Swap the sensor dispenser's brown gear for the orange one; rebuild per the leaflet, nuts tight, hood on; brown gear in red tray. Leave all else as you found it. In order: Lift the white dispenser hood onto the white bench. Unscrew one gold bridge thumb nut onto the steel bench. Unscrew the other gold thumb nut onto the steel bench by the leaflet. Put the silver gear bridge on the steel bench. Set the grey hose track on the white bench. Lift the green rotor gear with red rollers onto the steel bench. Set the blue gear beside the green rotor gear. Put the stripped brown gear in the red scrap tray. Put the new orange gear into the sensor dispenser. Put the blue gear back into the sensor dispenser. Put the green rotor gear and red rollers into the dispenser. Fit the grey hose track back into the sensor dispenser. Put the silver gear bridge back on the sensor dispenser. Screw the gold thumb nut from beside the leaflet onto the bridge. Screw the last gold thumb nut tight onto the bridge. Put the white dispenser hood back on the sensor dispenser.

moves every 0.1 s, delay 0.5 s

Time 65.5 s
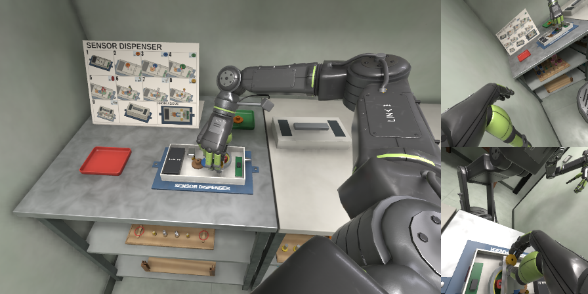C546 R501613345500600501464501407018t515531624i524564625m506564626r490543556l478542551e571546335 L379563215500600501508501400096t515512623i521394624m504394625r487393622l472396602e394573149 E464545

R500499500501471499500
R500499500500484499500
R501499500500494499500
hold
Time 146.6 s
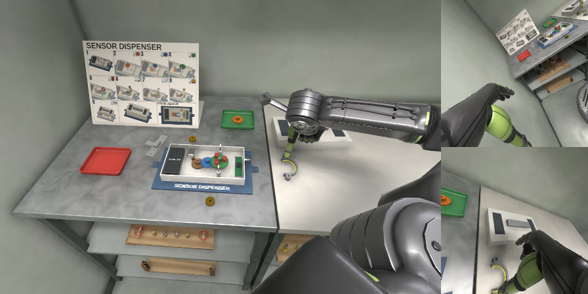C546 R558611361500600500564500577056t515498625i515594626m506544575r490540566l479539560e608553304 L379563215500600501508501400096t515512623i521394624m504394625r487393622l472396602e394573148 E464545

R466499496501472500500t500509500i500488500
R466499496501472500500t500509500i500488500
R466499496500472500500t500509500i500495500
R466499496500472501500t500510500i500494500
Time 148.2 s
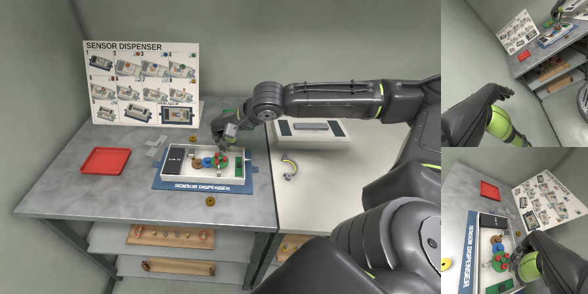C546 R504608355500600500425500566000t516538622i517553623m506544573r490540565l479539559e595548320 L379563215500600501508501400096t515512623i521394624m504394625r487393622l472396602e394573148 E464545

hold
hold
hold
hold
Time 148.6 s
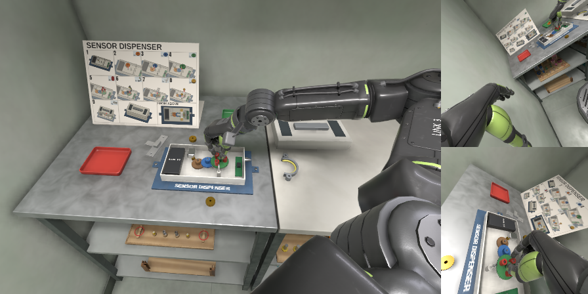C546 R500614355501600500417501556005t515533625i515561626m506544574r490540566l478539559e591547323 L379563215500600501508501400096t515512623i521394624m504394625r487393622l472396602e394573148 E464545

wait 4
R501503499500496500500
R502507498500493501500
R502509498500495501500
R501509499500498500500
R500508500
R500507500
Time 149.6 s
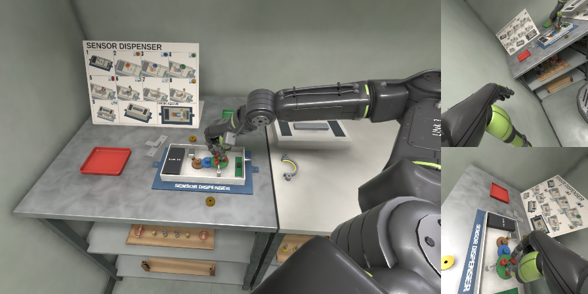C546 R500614355500600500417500556005t515532625i516561625m506544574r490540566l478539560e591547323 L379563215500600501508501400096t515512623i521394624m504394625r487393622l472396602e394573148 E464545

hold
hold
hold
hold
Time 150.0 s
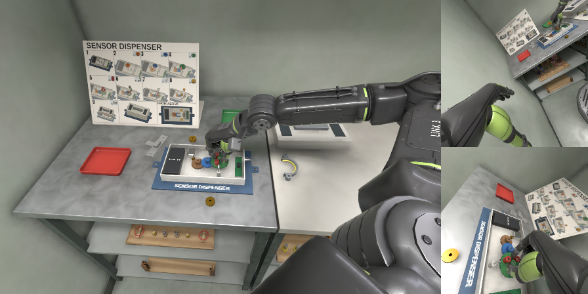C546 R500618354500600500414500550005t515532625i516561625m506544574r490540566l478539560e591548323 L379563215500600501508501400096t515512623i521394624m504394625r487393622l472396602e394573148 E464545

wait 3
Rt500506500i500495500
hold
Rt500506500i501494500
Ri501494500
Rt501504499i501496499r500500499
Rt501508497i501493497m500500497r500500497l500500498
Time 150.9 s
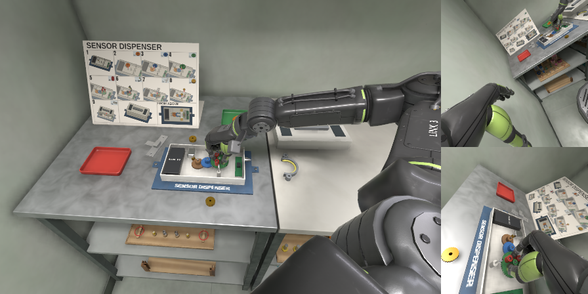C546 R500619354500600500414500550005t515532625i516561625m506544574r490540566l478539560e591549323 L379563215500600501508501400096t515512623i521394624m504394625r487393622l472396602e394573148 E464545

R501496500t501509497l501500497
R501489500t501510497i501492497m500500497r500500497
R500482500m500500497r500500497l501501497
R500479500m500500497r500500497
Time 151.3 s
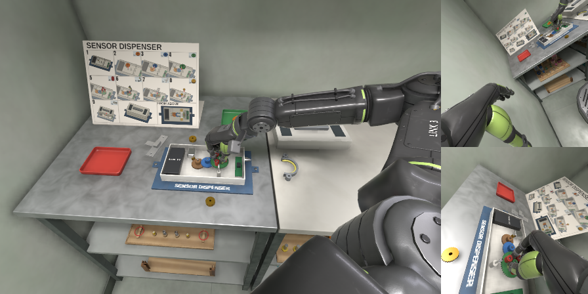C546 R500619354500600500414500550000t515537625i516557626m506544574r490540566l478539560e591549323 L379563215500600501508501400096t515512623i521394624m504394625r487393622l472396602e394573149 E464545

R502478504500501500500t500507498i501492498m500500497r500500497l500500498
R505477511500503500500t500505499i501494499m500500497r500501498l500501498
R509481523500507500500l500501499
R514490536500510500500i501494498m500500499
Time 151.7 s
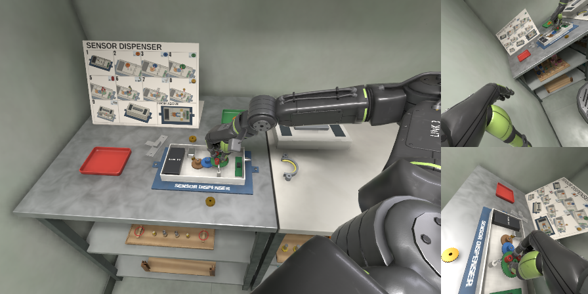C546 R500618354500600500414500550000t515538624i516556626m506544572r490540564l479539557e592548323 L379563215500600501508501400096t515512623i521394624m504394625r487393622l472396602e394573148 E464545

R517496543500512500500t501506498m500500501r499500501l500500501
R518498545500513500500
R517504543500513500500e493497505
R515514539500512500500e490498508
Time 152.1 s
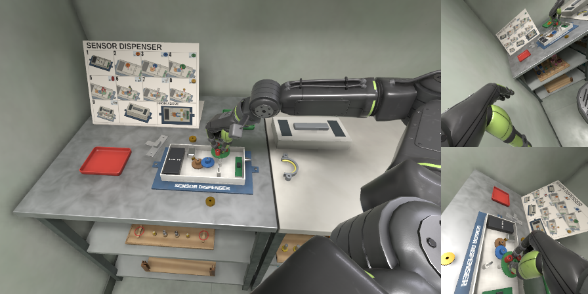C546 R501608356500600500415500552000t515538625i516556626m506544567r490540560l479540554e593547322 L379563215500600501508501400096t515512623i521394624m504394625r487393622l472396602e394573149 E464545

R511526529501509500500t501507498e491501507
R506539515501505500500i501493498r500501499
R502540505t501508498i501492498m500500499l501500499
R500531501t501509497i501491497m500500498r500501498
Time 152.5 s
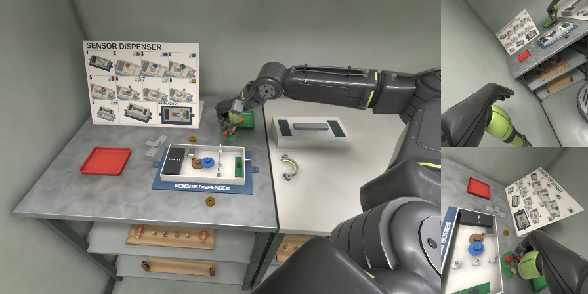C546 R507605371500600500423500564000t515538625i516556626m506544567r490541560l479541554e592547322 L379563215500600501508501400096t515512623i521394624m504394625r487393622l472396602e394573148 E464545

R500520499l500500498
R500512499m500500498r500501498
R500506499t501506498i501494498m500500499r500500499
R500502500i501495498m500500501r500500501l501500501
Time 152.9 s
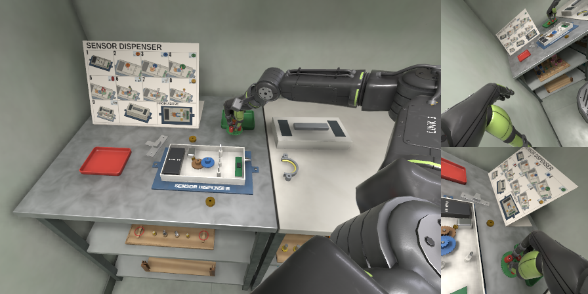C546 R513614386500600500434500575000t515538625i516556626m506544568r490541560l478541554e588547325 L379563215500600501508501400096t515512623i521394624m504394625r487393622l472396602e394573148 E464545

Rm500500502
Rr500500502l501500502
Rm500500501
hold
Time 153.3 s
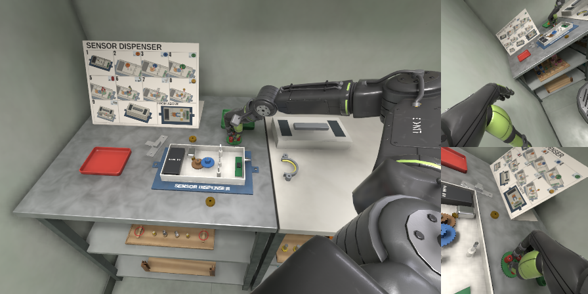C546 R513627386500600500435500576000t515538625i516555626m506544566r490542558l478541553e586550327 L379563215500600501508501400096t515512623i521394624m504394625r487393622l472396602e394573148 E464545

hold
hold
R500500499
hold
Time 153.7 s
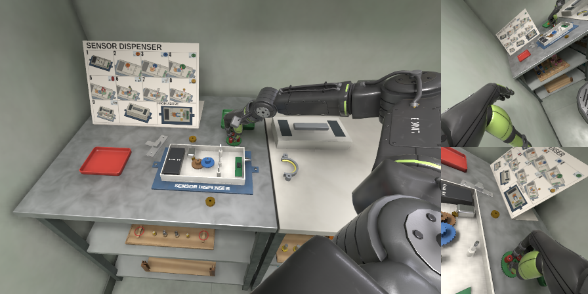C546 R513628386500600500435500576000t515538624i516556626m506544567r490542560l479541554e586550327 L379563215500600501508501400096t515512623i521394624m504394625r487393622l472396602e394573148 E464545

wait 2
Rt500503499i500497499
R500499499t500499500i500499500
R500498499t500498500i500502500
Rt500496500i500504500
R500498500t500494500i499507500m500500502r500499501l500499501
R500496500i499506500m500499503r500498503
R500489500i499503500m500499504r500498503l500500502
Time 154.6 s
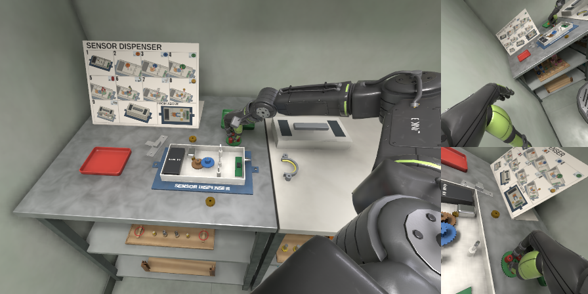C546 R513628386500600500435500576000t515538624i516556626m506544567r490542560l479541554e586550327 L379563215500600501508501400096t515512623i521394624m504394625r487393622l472396602e394573148 E464545

R500480500m500499503r500499503l500500502
R500471499m500500502r500500502
R499466496500502500500m500500502r500500502l500500502
R492465487499509500500
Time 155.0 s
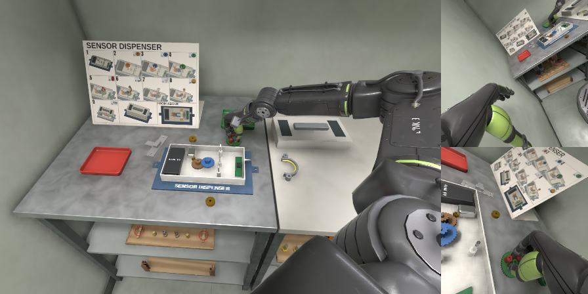C546 R513627386500600500435500576004t515533624i516560626m506544568r490542560l479540555e586550327 L379563215500600501508501400096t515512623i521394624m504394625r487393622l472396602e394573148 E464545

R484468477499517500500r500500501e499490500
R478481468499523499500l500499501e489489507
R474494463499527499500
R471500459499530500500
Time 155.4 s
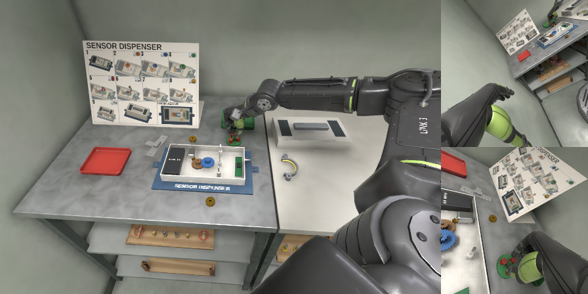C546 R513620386500600500435500576007t515531625i515563626m507543572r490540564l478540557e588549326 L379563215500600501508501400096t515512623i521394624m504394625r487393622l472396602e394573148 E464545

R471502460500531500500l501500501
R475512464500527500500
R480521471499521500500
R489523483498513499500
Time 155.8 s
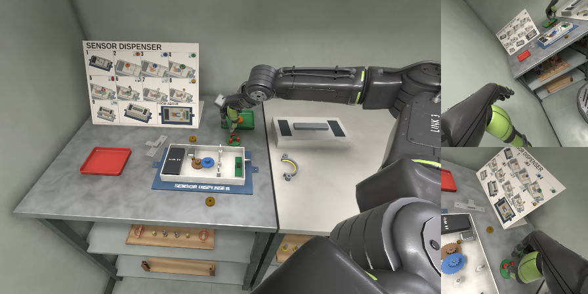C546 R507607377500600500453500588008t515530625i515563626m507543574r490540566l478540559e587545326 L379563215500600501508501400096t515512623i521394624m504394625r487393622l472396602e394573148 E464545

R496519494499505499500e483503505
R500511499e494502502
Re499500500
hold
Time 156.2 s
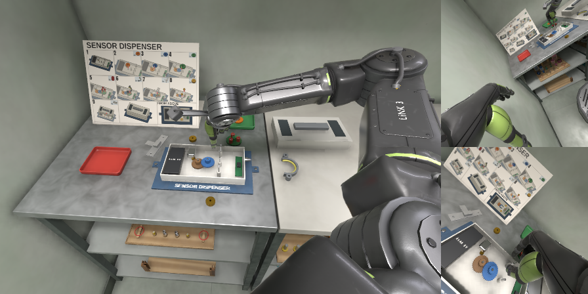C546 R495608361499600501495499600008t515530625i515563626m507543574r490540566l479539560e572543335 L379563215500600501508501400096t515512623i521394624m504394625r487393622l472396602e394573149 E464545

hold
hold
hold
R501500500t500496500i500504500
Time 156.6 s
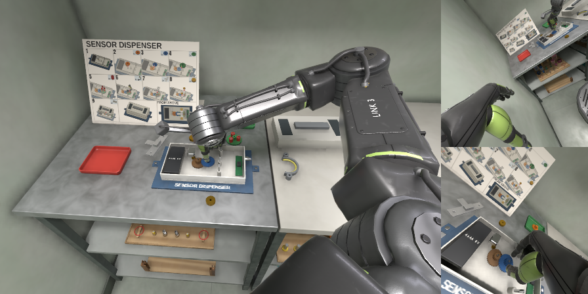C546 R492616356500600500507500600008t515530625i515563626m507543574r490540566l479539560e563545338 L379562215500600501508501400096t515512623i521394624m504394625r487393622l472396602e394572149 E464545

Rt500495500i500505500
Rm500500501
hold
hold
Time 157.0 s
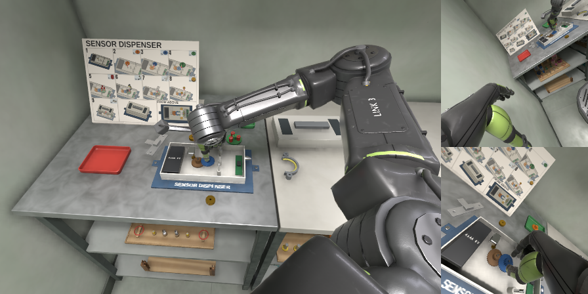C546 R492615356500600500507500600008t515530625i515563626m507543574r490540566l479539560e563543338 L379561215500600501508501400096t515512623i521394624m504394625r487393622l472396602e394571149 E464545

hold
R501500500
R500504500
R499508501500501501500
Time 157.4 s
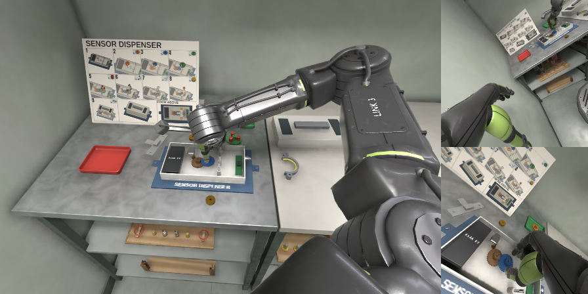C546 R492615356500600500507500600015t515526625i515568626m507543574r490540566l479539560e563543338 L379561215500600501508501400096t515512623i521394624m504394625r487393622l472396602e394571149 E464545

R499509501
R500508500
R501505500
hold
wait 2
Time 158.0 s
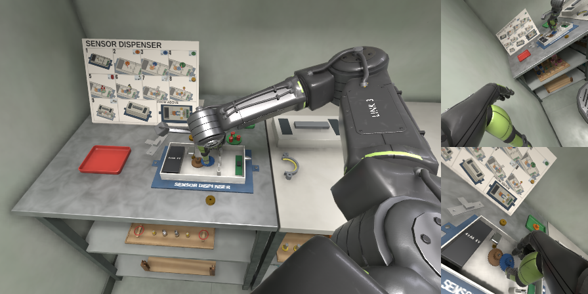C546 R492617356500600500508500600015t515526625i515568626m507543575r490540566l479539560e562544338 L379561215500600501508501400096t515512623i521394624m504394625r487393622l472396602e394571149 E464545

hold
Rt500507500i500494500
hold
Rt500506500i500493500
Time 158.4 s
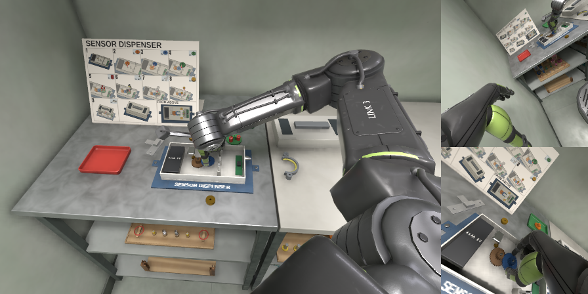C546 R492619357500600500508500600015t515526625i515568626m507543575r490540566l479539560e562545338 L379561215500600501508501400096t515512623i521394624m504394625r487393622l472396602e394571149 E464545

Rt501505500i501493500
Rt500505500
Rt500502499i501495498
Rt500504498i501493497m500500498r500501498l500500498
R501494500i501494498m500500497r500500497
R501486499m500500497r500500497l500500497
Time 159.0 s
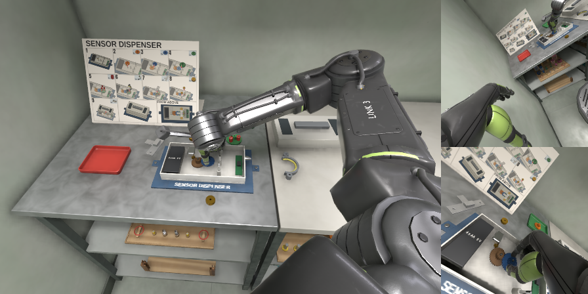C546 R492619357500600500508500600006t515532625i515562626m507543575r490540566l479539560e562545338 L379561215500600501508501400096t515512623i521394624m504394625r487393622l472396602e394571149 E464545

R501480499m500500497r500500497
R501478500
R501474507t501504499m500500497r500501498l500501498
R502470517e506485496
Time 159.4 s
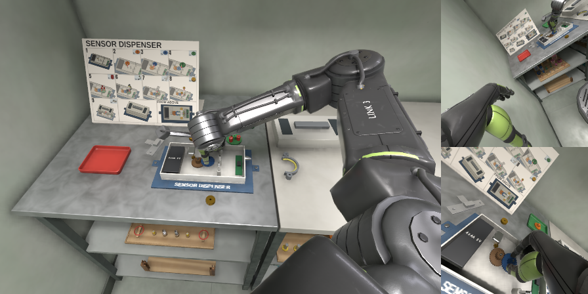C546 R492619357500600500508500600004t515533625i516560626m507543574r490540565l479539559e562545338 L379561215500600501508501400096t515512623i521394624m504394625r487393622l472396602e394571149 E464545

R503478532
R504490545
R504500552
R504509552
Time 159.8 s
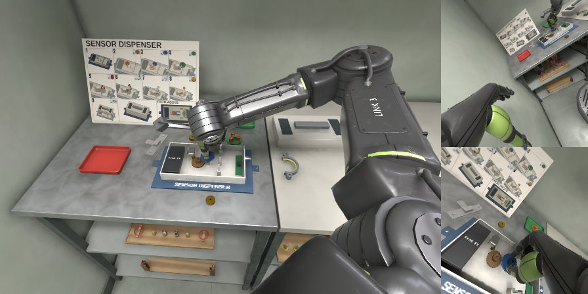C546 R492612356500600500508500600004t515532624i516560626m507543570r490540562l479539556e563543337 L379561215500600501508501400096t515512623i521394624m504394625r487393622l472396602e394571149 E464545

R503525537
R502541521e491513504
R502543509
R501535502
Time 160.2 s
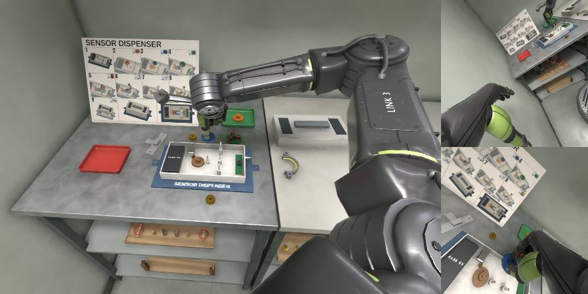C545 R493603369500600500508500600004t515532624i516560626m507543568r490541560l478540555e566539336 L379561215500600501508501400096t515512623i521394624m504394625r487393622l472396602e393571149 E464545

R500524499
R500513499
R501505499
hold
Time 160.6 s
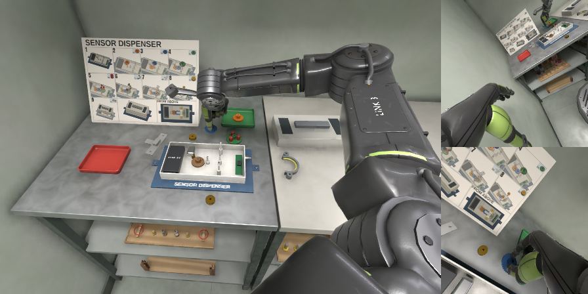C546 R494613386500600499508501600004t515532624i516560626m507543568r490541560l478540555e562543338 L379561215500600501508501400096t515512623i521394624m504394625r487393622l472396602e394571149 E464545

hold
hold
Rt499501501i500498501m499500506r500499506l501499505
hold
